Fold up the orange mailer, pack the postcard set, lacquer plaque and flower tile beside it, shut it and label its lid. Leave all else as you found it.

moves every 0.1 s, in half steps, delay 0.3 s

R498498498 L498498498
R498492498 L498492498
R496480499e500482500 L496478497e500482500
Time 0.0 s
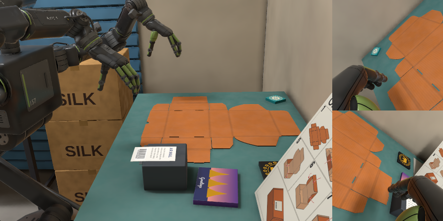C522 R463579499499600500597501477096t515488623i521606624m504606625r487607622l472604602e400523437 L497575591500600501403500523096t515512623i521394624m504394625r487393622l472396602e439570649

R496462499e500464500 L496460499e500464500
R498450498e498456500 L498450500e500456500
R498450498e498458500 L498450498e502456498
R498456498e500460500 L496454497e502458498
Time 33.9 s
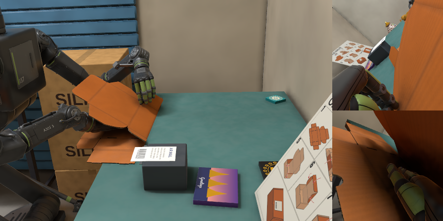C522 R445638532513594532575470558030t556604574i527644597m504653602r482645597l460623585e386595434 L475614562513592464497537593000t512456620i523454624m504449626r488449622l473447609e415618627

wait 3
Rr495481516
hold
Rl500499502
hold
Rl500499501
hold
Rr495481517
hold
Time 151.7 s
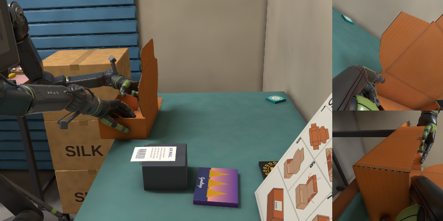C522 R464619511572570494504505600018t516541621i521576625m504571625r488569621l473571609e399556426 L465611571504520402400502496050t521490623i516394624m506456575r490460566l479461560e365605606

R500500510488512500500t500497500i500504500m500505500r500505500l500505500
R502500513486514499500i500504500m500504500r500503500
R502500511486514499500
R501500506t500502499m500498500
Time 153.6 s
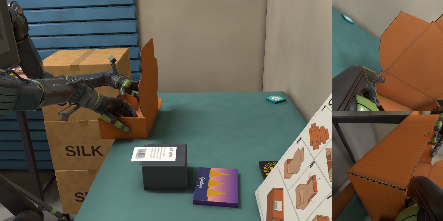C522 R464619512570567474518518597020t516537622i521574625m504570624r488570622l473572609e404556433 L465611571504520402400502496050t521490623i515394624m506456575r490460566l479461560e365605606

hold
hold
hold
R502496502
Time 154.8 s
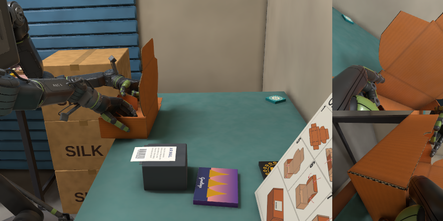C522 R464618511570567474518519597016t516539622i521572625m504568625r488568622l472569609e404556433 L465611571504520402400502496050t521490623i515394623m506456575r490460566l479461560e365604606

Rt502523490m501492498r500499500
hold
hold
R499500504t497501502i500494501m500494501r499492500
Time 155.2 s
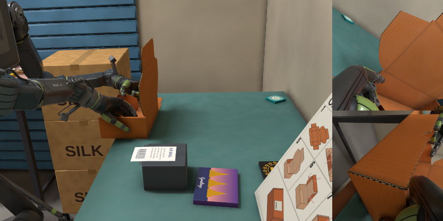C522 R464618511570567474518519597016t516539622i521572625m504568625r488568622l472569609e404556432 L465611571504521402400502496050t521490623i515394623m506456575r490460566l479461560e365604606

Rt496503502i501494501m500491498r500488496
Rm500492498r500488496
Rt499507500i501496500m500495499r501488495
Rt500508499r501489494
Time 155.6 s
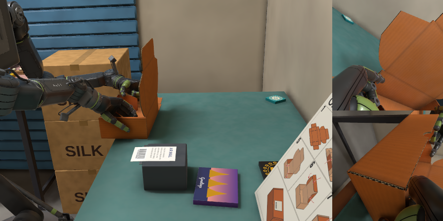C522 R464618512570567474518518597017t515537624i521571626m504566626r487562622l472569609e404556433 L465611571504521402400502496050t521490623i515394623m506456575r490460566l479461560e365605606

Rr501489494
Rt501508498i500496500m500496500 Lt492510501
R502500498498504500500 Lt490509502
Lt489508501
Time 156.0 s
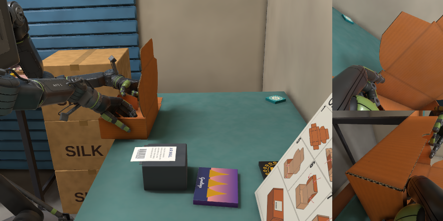C522 R464618512570567475517518597017t514535627i522569627m504564626r487556619l472569609e404556432 L465611571504520402400502496050t522490623i515394623m506456575r490460566l479461560e365604606

Lt487511499
Lt485514496
Lt484510496
hold
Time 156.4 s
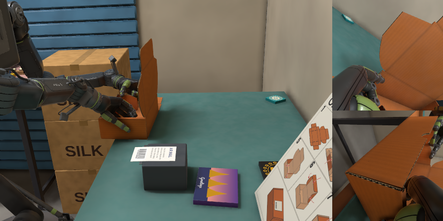C522 R464618512570567475517518597016t514535626i522569627m504563627r486555618l471569609e404556433 L465611571504520402400501496058t521498626i515394623m506456575r490460566l479461560e365604606

hold
hold
hold
hold
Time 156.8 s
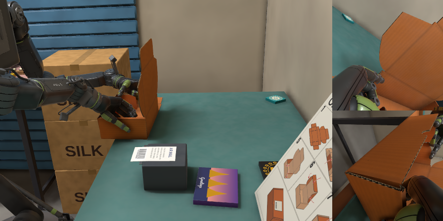C522 R464618512570567475517518597016t514535626i522569627m504563627r486555618l471569609e404556433 L465611571504520402400500496068t518508624i514393623m506456575r490460566l479461560e365604606

hold
R503500496504504499500
R501498496511504498500
R501498494513504498500
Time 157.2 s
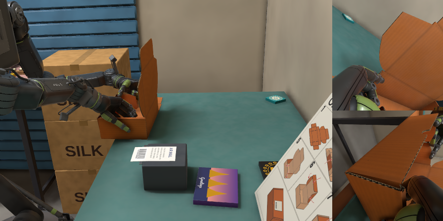C522 R464618512570567475517518597016t514535626i522569627m504563627r486555618l471569609e404556433 L465611571504520402400500496069t518508624i514393623m506456575r490460566l479461560e365604606

R503498494513502498500
R503498494513502496500i500497500m500496499
R502496492515502497500
R502496492515502497500i500497500m500495500
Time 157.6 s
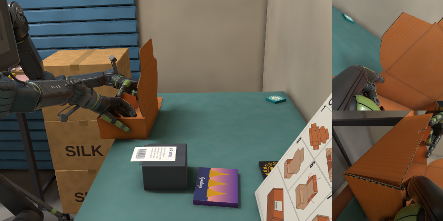C522 R464618512570569480517511598016t514534627i522567627m504563627r486555618l471569609e402558430 L465611571504520402400500496069t518509624i514393623m506456575r490460566l479461560e365604606

R502496492513502496500i500497500
R504496493509502498500i500496500m500495499
Rt502511498i500496500
L498510500
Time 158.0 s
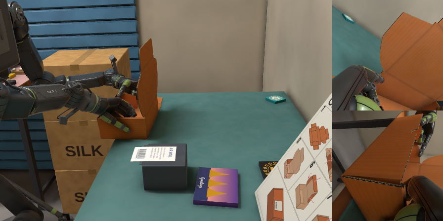C522 R464618512571569487517501598015t514533627i523565627m504561628r486556618l471569609e398561427 L465611571504520402400500496070t517510624i514393623m506456575r490460566l479461560e365604606

hold
hold
R503504494499496506500t502509498r501493497 Lt494499500i502507503m501500499
R503506496495488513500t501503500i500499500m500499500r501497499 Lt498498501
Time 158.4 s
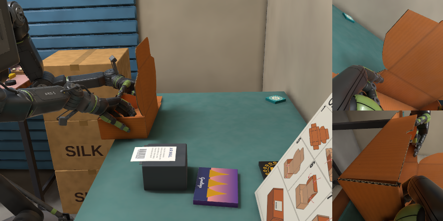C522 R464617512571569488517499599015t513532627i523563628m504561628r486555618l471569609e398561427 L465611571504520402400500496071t517510624i513392623m506456575r490460566l479461560e365604606

R500506500495482517500t500499500i500501500m500501500r500501500l500501500 L500508498
R498506502495482517500t500497500i500503500m500504500r500504500l500504500 L502506498t493498500
R493506503500490522500t500495499i500505499m500506499l500505500 L502504498t492488502i500512503m500501498r500500499l500500499
R489502502504500529500t501489498i499509498m500510499r499514502l501509500 L502502498t493477503i501524504m500500497r500500497l501500497
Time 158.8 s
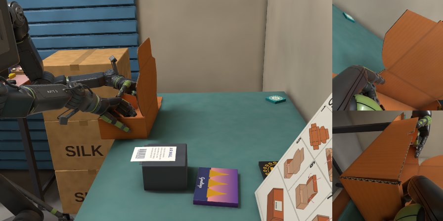C522 R464618512567574492509503600017t513531627i523564628m503561628r486555618l471569609e402553428 L466612571504520402400500496065t524508625i515399625m507456574r490460566l479461560e365604606

R489502502506504534500t502492496i499507497m500505498r499511503l500506500 L502502500t493472502i501527502m500500497
R489504504504502531500t501498497i498503497m501501498r500505502l501501500e537420540 L504504501t493480501i501517500m500500497r500500497l501499497
R491504502503502527500t501503499i498499498r501500501l501495500e534426545 Li500506499m500500497r500500497l501500497
R492502498502502523500t501505500i499500500r502498501e524440541 Lt491512496i499485497m500500504r500500502l500500502e500500498
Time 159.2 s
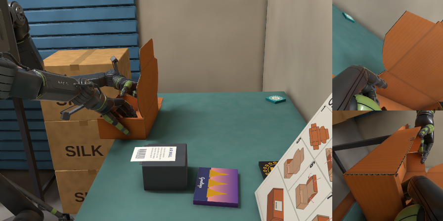C522 R462620513553584495505503600032t514523626i522572627m503569627r486565620l471577610e408541432 L467612571504520402400500496042t523494627i516416629m507456572r490460564l479461558e366604606

R492502500502504519500t502516497i500493500m500496499l501493500e516458532 Lt488527495i499473497r500500502l500501503e500500500
R492502500504504521500t502526492i500487498m500493498e504498509 L496504497t486530494r500500502l500500502e502504490
R491504502505504525500t503529490i500485497m500491497 Lt485525494i500485498r500500502l500500502e500504490
R489506504505504525500t502521493i500488497m500490497r500499500l500497500 Lt486514495i500493499
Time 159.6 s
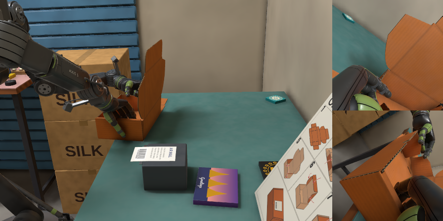C522 R460621513537593495506503600032t515524624i520574625m504568625r487567622l472573610e414528440 L467612571504520402400500496034t524487626i516419627m507457572r490460563l479461557e367604606

R485508503503502525500t502516495i500491498m500492498r500498500l500497500 Lt487508497
R489506502502500519500t501511497i500493499m500494499 Lt488501499i500501500
R492508500t501507498i501498499m500498500 Lt487497500i500503501
Rt501503500i501500500m500499501 Lt487494500
